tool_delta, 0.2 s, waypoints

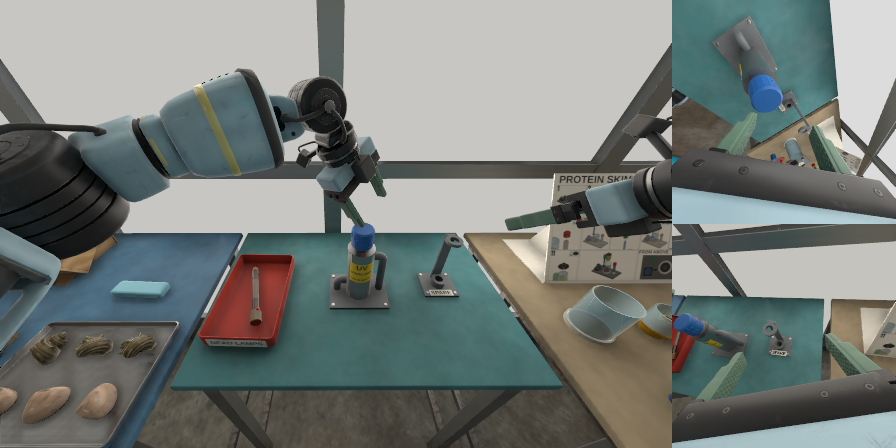R 352 216 319, -22 72 66, 95 0 32, 110. L 67 235 387, 46 88 13, 58 -41 71, 74. Base. Head 2 36. Camera 505, 0 59 81, 100 0 0

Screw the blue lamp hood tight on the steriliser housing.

R500500500 L503495505515515459500
